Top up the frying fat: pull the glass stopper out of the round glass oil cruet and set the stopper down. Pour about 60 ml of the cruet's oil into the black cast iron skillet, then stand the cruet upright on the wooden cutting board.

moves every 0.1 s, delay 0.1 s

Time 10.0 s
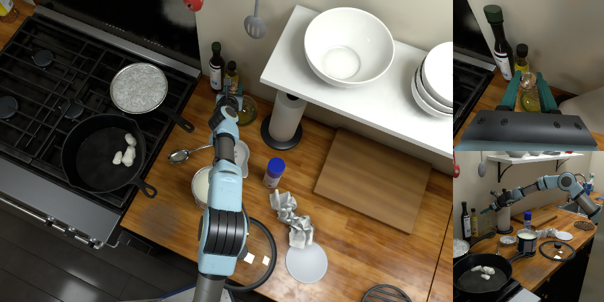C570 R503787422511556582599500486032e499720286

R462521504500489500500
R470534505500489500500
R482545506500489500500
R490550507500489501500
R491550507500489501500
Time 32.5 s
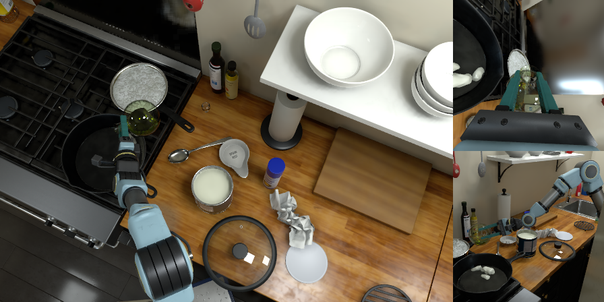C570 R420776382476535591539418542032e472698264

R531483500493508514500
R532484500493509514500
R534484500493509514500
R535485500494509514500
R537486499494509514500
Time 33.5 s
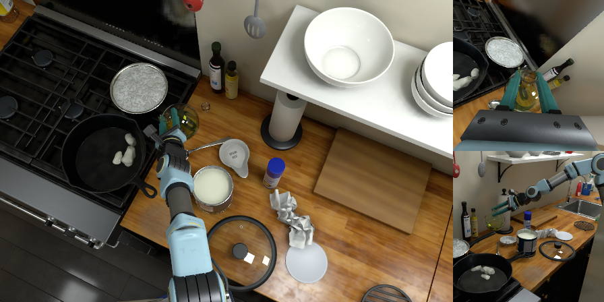C570 R461762382484549586587465536032e489691249

R549489496496512513500
R551490495496513512500
R552491494495513511500
R553492493496512510500
R554492492497512508500
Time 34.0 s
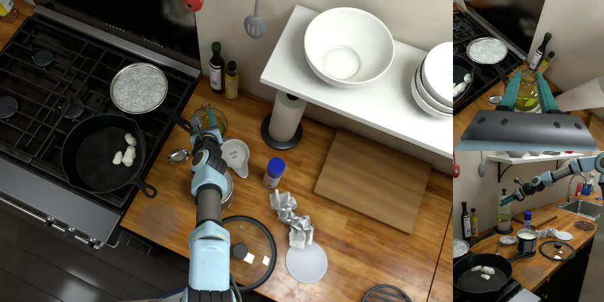C570 R489758380491554584598490517032e493690243

R556492491498512507500
R553492490498511506500
R555493489498511504500
R554493489499510502500
R554493489500510501500
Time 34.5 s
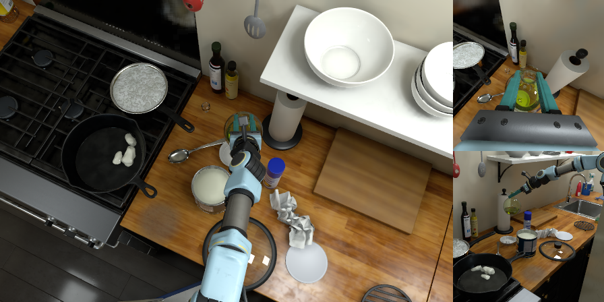C570 R519754375503557582600500497032e495689240

R554494489500509501500e512502498
R555496490501508500500
R555500490500509500500
R553504491500509500500
R552508492500508500500
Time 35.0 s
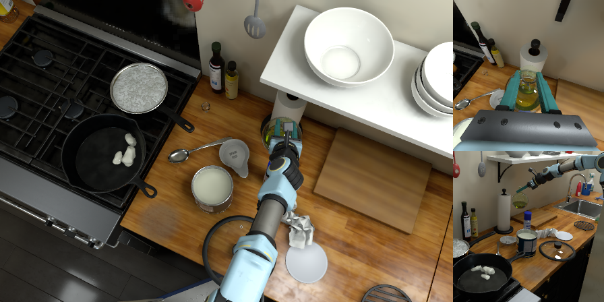C570 R549754370516557581598501480032e502691241

R553513491500508500500
R551517492500508500500
R550519492501509500500
R549521491500509500500
R549522490500509500500
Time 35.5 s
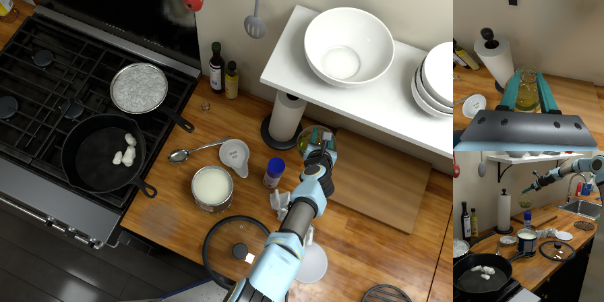C570 R578764366528557577594501465032e514697246

R548522491500508500500
R548523491500508500500
R547524491500508500500
R547525491500509500500
R547525491500509499500
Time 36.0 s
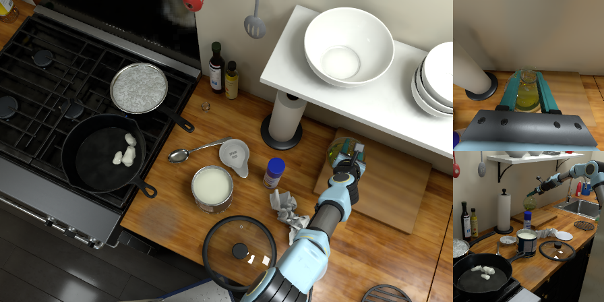C570 R605778361540557572587501451032e528707252

R545526491500508499500
R544528490500508500500
R539529492500508500500
R533528494500507500500
R526525494500506500500
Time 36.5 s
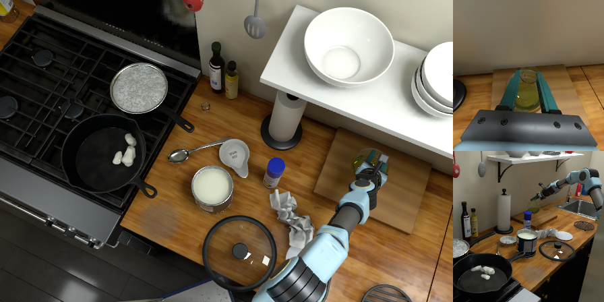C570 R628795358550557565579501438032e540720258

R518520495500505500500
R509512497500503500500
R504506499500502500500
R501502499
hold
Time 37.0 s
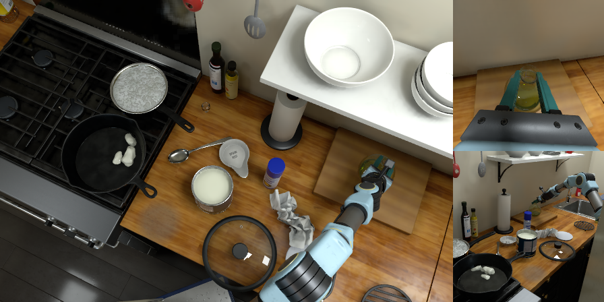C570 R633802357554557562575501434032e543725260

hold
R499497499
hold
hold
hold
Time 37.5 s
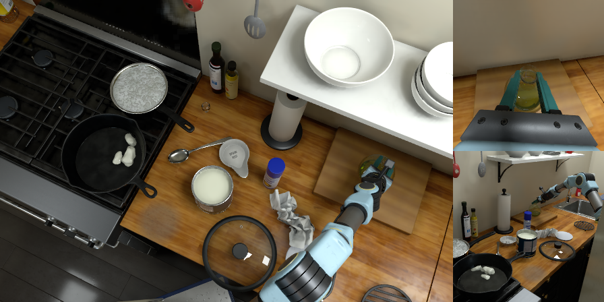C570 R634802357554557562575501434032e543725260

R498497499
hold
hold
hold
R499499500
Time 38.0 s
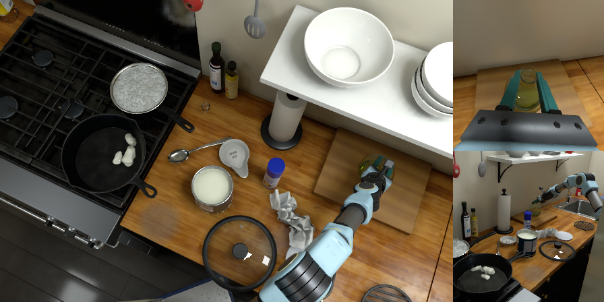C570 R633802357554557562575501434032e543725260

R499500499
R499501499
R500501499
R499501500
R499501499
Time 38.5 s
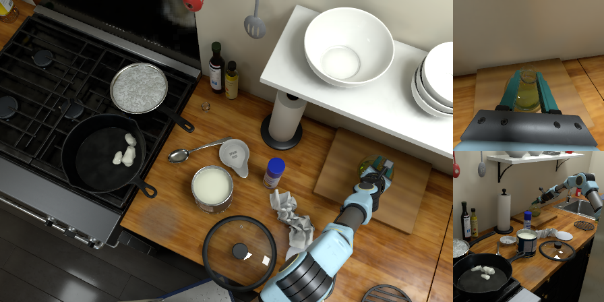C570 R633803357554557562575501434032e543725260

R499503499
R500498499
hold
hold
hold
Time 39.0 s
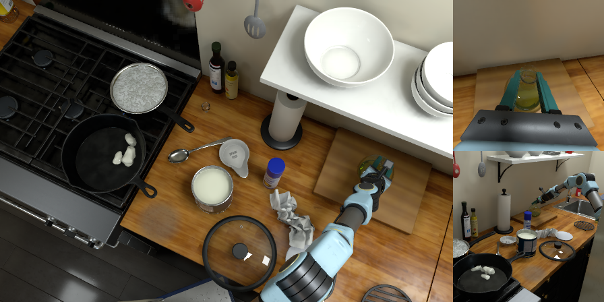C570 R633803357554557562575501434032e543725260

hold
hold
R500499499500500500520
hold
hold
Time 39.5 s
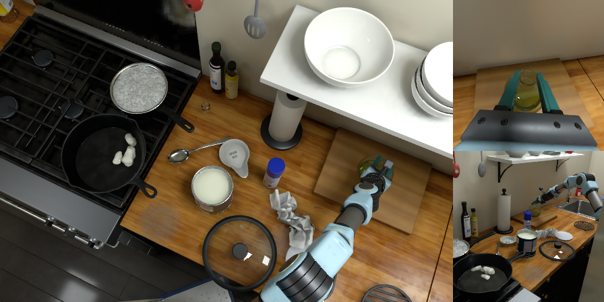C570 R633803356554557562575501434044e543725260

hold
R499499499500500500518
R497497497
R494493494
R490487489
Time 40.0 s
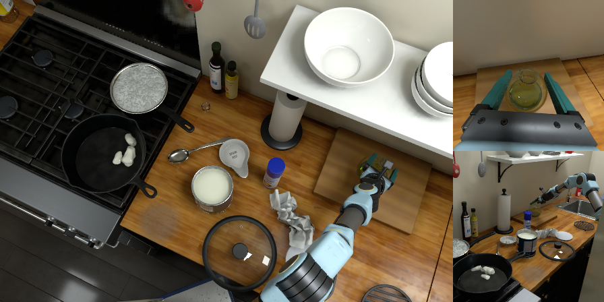C570 R632802355554557562575501434070e543724258

R485483483
R480475478
R479470475
R480469476
R482471479
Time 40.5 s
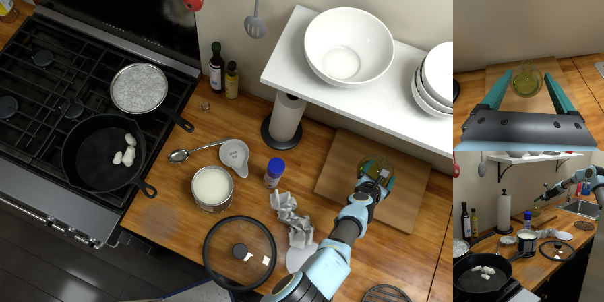C570 R622789344554557562575501434070e535709246

R487479485
R491487491
R496494495
hold
hold
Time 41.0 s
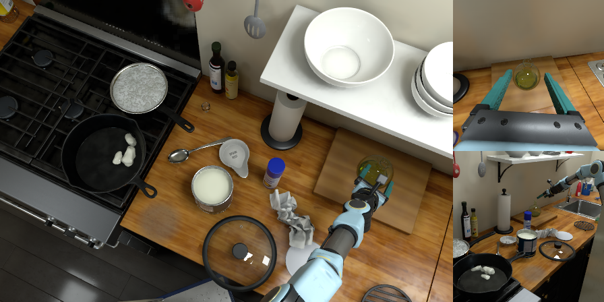C570 R618782339554557562575501434070e530704243

R499499500
hold
hold
hold
hold
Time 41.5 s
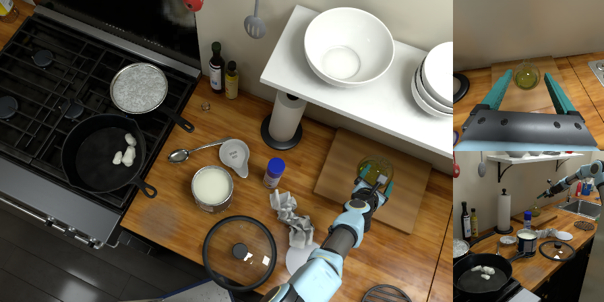C570 R618782339554557562575501434070e530704243

hold
hold
hold
hold
hold
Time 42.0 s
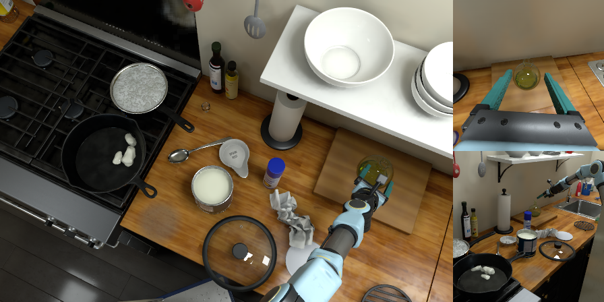C570 R618782340554557562575501434070e530704243

hold
hold
hold
hold
hold
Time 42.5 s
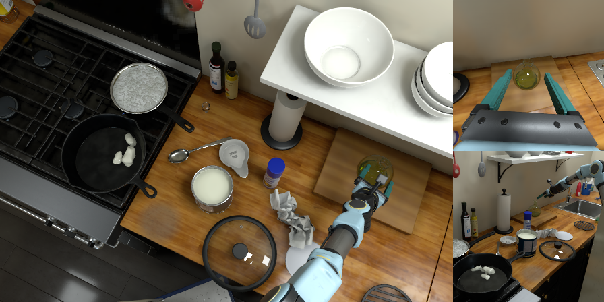C570 R618782340554557562575501434070e530704243

done
